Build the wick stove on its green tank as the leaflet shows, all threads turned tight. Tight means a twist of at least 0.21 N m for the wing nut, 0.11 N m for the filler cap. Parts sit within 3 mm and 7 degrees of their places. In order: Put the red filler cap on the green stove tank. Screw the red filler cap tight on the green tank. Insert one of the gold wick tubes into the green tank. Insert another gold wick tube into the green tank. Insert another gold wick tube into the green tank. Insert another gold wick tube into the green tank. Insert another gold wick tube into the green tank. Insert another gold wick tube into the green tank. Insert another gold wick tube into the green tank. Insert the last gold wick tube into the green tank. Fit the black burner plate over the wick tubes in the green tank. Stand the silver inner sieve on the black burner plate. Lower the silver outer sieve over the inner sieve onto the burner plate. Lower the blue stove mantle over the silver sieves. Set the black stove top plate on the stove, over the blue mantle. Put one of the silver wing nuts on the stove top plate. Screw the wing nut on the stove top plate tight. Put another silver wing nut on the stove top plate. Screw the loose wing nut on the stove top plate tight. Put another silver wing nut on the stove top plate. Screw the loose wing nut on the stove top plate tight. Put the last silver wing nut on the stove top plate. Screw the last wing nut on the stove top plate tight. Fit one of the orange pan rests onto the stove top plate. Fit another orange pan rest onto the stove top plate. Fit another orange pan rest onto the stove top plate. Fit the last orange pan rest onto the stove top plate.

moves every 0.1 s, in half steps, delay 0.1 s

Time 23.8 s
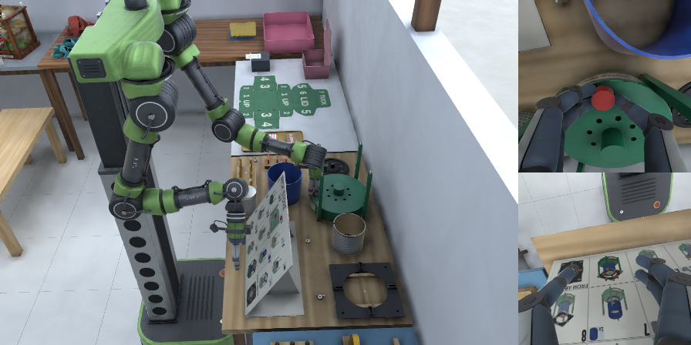C541 R472799492500600500506500600087t500447646i512552647m488552647e386748507 L544813582500600500534500594023t500520645i512480647m488480646e459746601

L500498500500620500500
L500498500500622500500t500491497
L500498500500614498500
L500498500501580496500t500490497i500508498m500508498
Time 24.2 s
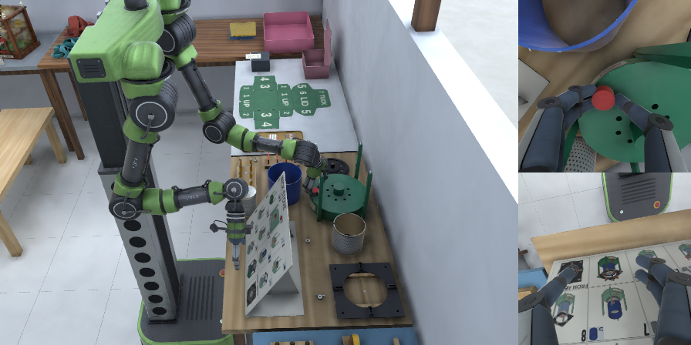C541 R471799492500600500506500600087t500447646i512552647m488552647e386748507 L544813582499600500587501549023t500520645i512480647m488480646e449750607

Li500509497
L498498502500514498500
Lm500509497
hold
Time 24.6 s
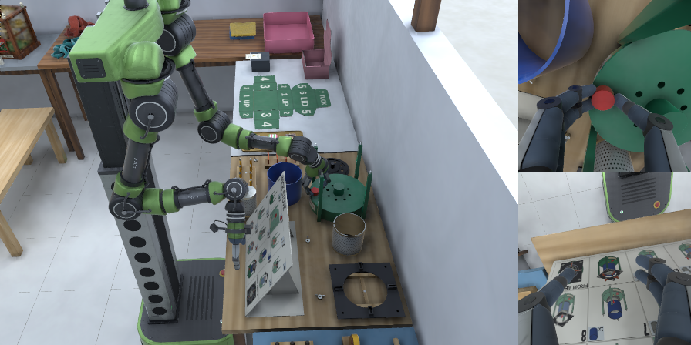C541 R471799492500600500506500600087t500447646i512552647m488552647e386748507 L544813581500600500597500524023t500520645i512480647m488480647e447751608

hold
hold
L500498502500494500500t500495498i500504499m500504499
L500498502500488500500t500499500i500500501m500500501
Lt500502500i500498500m500499500
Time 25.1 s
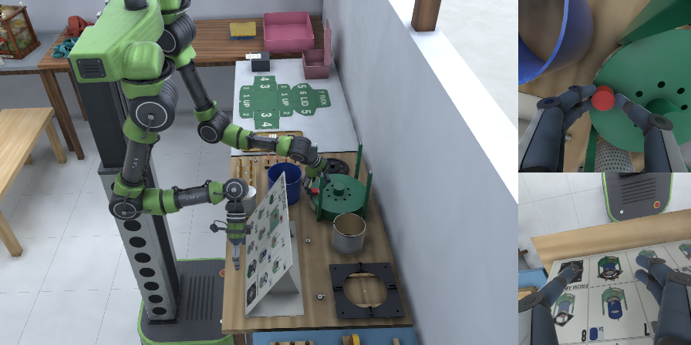C541 R471799492500600500506500600087t500447646i512552647m488552647e386748507 L544813582500600500597500525023t500520645i512480647m488480646e447751608

L500498502500488500500t500503500i500497500m500498500
L498500502500460500500t500504500i500497499m500497499
L498500502498424500500t500508500i500493499m500493499
L498500502500396500500m500492499
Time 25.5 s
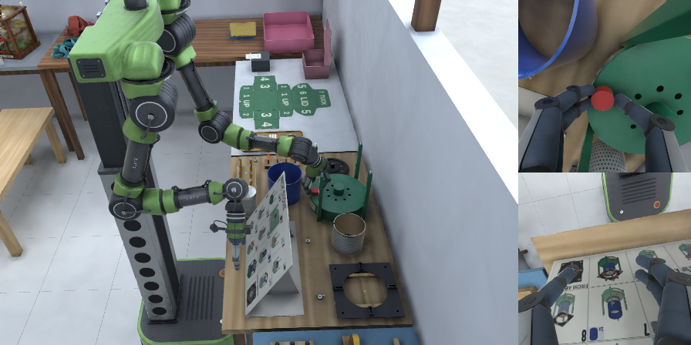C541 R471799492500600500506500600087t500447646i512552647m488552647e386748507 L544813582500600500591500541030t500524645i512476647m488476647e449750607

L498498502500386500500t500495500i500505500m500504500
L498498500502384500500t500495500i500504500m500504500
L498498502502390500500m500504500
L498498502502422500500t500495500i500505500m500505500
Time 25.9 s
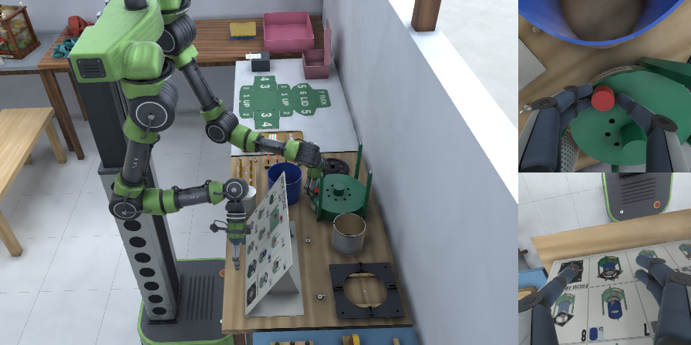C541 R472799492500600500506500600087t500447646i512552647m488552647e386748507 L544813582500600499545501589030t500523645i512477646m488476646e459745601

Lt500495500
L498498502t500495500i500501500m500504500
Lt500501500i500499500m500501500
Lt500496498i500504499m500503499
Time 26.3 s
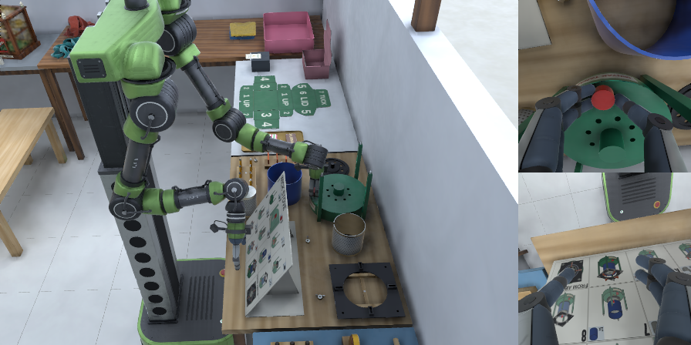C541 R471799492500600500506500600087t500447646i512552647m488552647e386748507 L544813582500600500521500598025t500521646i512478647m488478647e462744600

L498498500500506500500t500492497i500508498m500506498
L498498500500540500500
L500498500500580500500
L500498500498610500500i500506498m500504499
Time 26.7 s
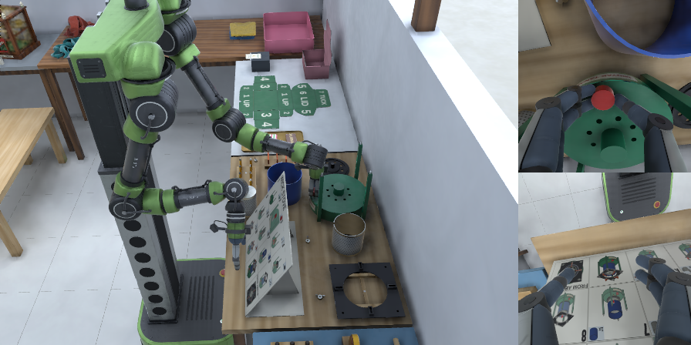C541 R472799492500600500506500600087t500447646i512552647m488552647e386748507 L544813582499600500534500594024t500520645i512479647m488480646e459745601

L498498500498620498500
L498498500498622498500
L500498500500614498500t500494498i500505499
L500498500501574496500t500498500i500501500m500501500
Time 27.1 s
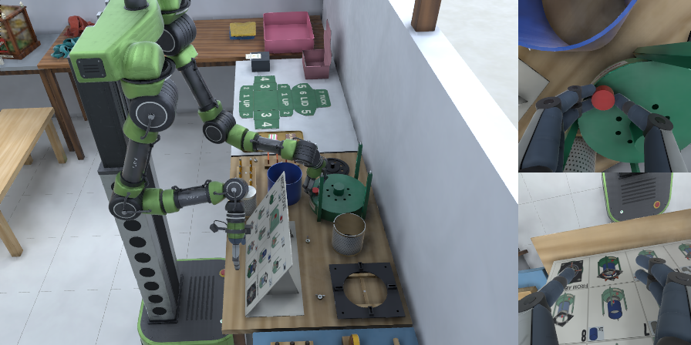C541 R471799492500600500506500600087t500447646i512552647m488552647e386748507 L544813581499600500587501549024t500520645i512479646m488480646e449750607

L500498502501530496500t500501500i500499500m500499500
Lt500503500i500498500m500498500
L498498502500492500500t500504500i500497500m500497500
L498500502500460502500t500505500i500496500m500496500
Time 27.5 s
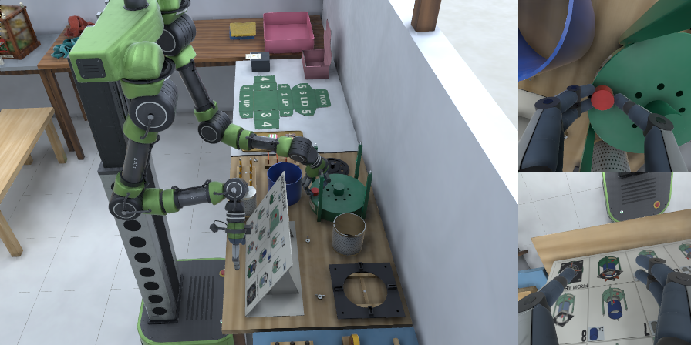C541 R471799492500600500506500600087t500447646i512552647m488552647e386748507 L544813582500600500596500529028t500522645i512477647m488477647e447751608

L498500502500422502500t500507500i500494500m500493500
L498498502500396500500m500495500
L498498502500386498500t500495500i500506500m500505500
L498498502500384498500t500495500i500506500m500505500
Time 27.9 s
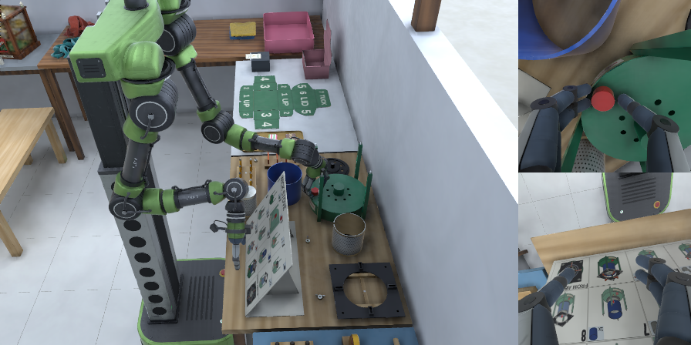C541 R472799492500600500506500600087t500447646i512552647m488552647e386748507 L544813582499600499573501568040t500529645i512472647m488472647e454748604

L498498502502390500500t500495500m500505500
L498496502502424500500t500495500i500506500m500505500
L498496502502460500500t500495500i500506500m500505500
Lt500495500i500501500m500505500
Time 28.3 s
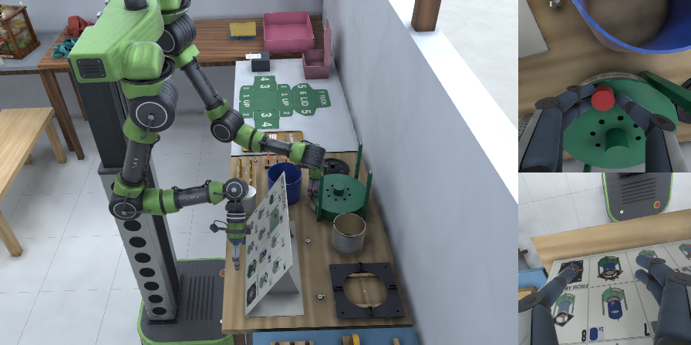C541 R472799492500600500506500600087t500447646i512552647m488552647e386748507 L544813582500600500527500596028t500523645i512478647m488478647e461744600

Lt500498499i500503499m500502499
Lt500494497i500506497m500505498
L500500502500508500500t500492497i500508497m500506498
L500500500498542500500
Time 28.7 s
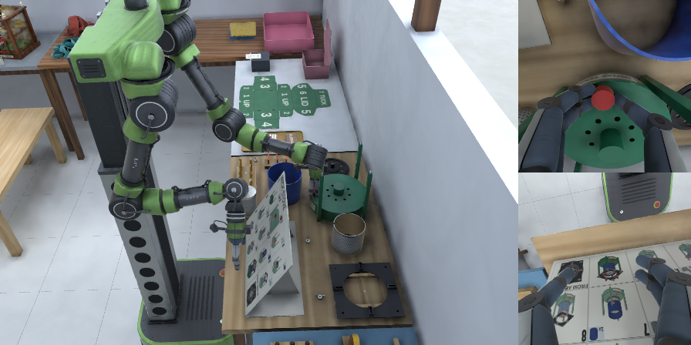C541 R471799492500600500506500600087t500447646i512552647m488552647e386748507 L544813582500600500521500598024t500520645i512479647m488479647e462744600

L500498500498580500500
L500498500500608500500i500508498
L500498500500620498500
L500498500500622498500
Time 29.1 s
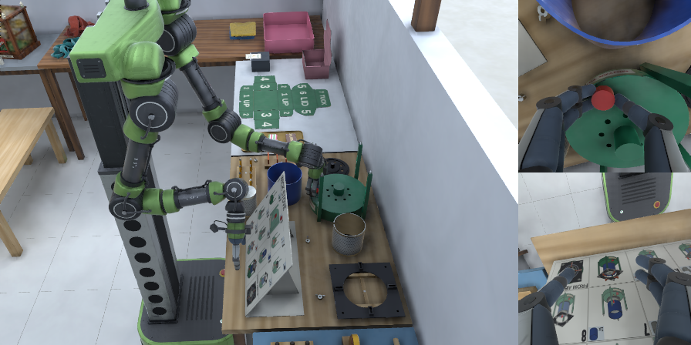C541 R471799492500600500506500600087t500447646i512552647m488552647e386748507 L544813582499600500563501577023t500520645i512480647m488480647e453748604

L500498500500614498500
L500498500500580498500
L500498502500542498500
hold
